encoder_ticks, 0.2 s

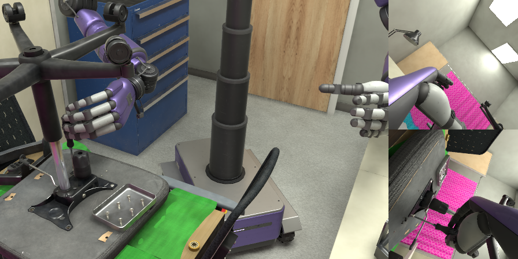R joints -27 36 -18 111 -70 -75 29, 440 -721 906, 9 -98 -18, 99 7 11, 27, tips 26 55 217, 37 106 219, 8 110 219, -22 105 212, -48 107 191. L joints 33 27 -58 71 -1 41 126, 754 13 1081, -18 -98 10, -96 15 -24, 168, tips 26 18 216, 37 -182 218, 7 -183 219, -22 -184 213, -49 -181 180. Torso joints 688. Camera 1647 -705 1605, -81 26 -52, 29 96 2
1738,2454,1838,3310,1256,1191,2381,27,26,55,217,37,106,219,8,110,219,-22,105,212,-48,107,191,2426,2360,1389,2854,2037,2510,3480,168,26,18,216,37,-182,218,7,-183,219,-22,-184,213,-49,-181,180,688

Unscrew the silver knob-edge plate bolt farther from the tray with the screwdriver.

1738,2454,1838,3309,1258,1192,2383,12,28,82,209,36,88,213,8,104,217,-22,102,211,-48,107,191,2427,2359,1389,2853,2037,2510,3480,168,26,18,216,37,-182,218,7,-183,219,-22,-184,213,-49,-181,180,688
